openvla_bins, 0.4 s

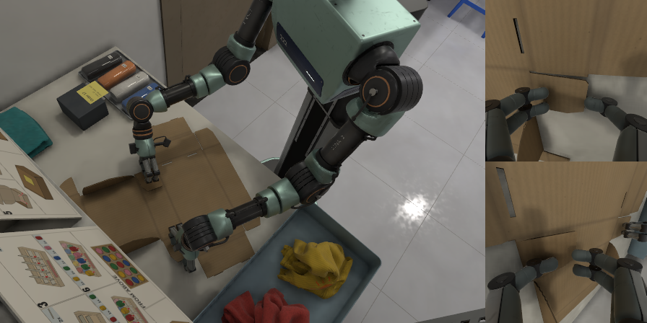R -302 61 1152, 3 93 37, 51 30 -80, 18, tips 0 -19 130, 12 15 131, -12 16 130. L -187 270 1066, -35 41 84, 40 88 -26, 47, tips 0 33 130, 12 -31 131, -12 -31 131. Base. Camera 1080, 12 -50 -86

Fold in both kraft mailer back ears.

123 118 133 128 128 128 50 128 129 128 128 128 128 128 128 128 122 117 134 128 128 128 93 128 128 128 128 128 128 128 128 128 128 128 128
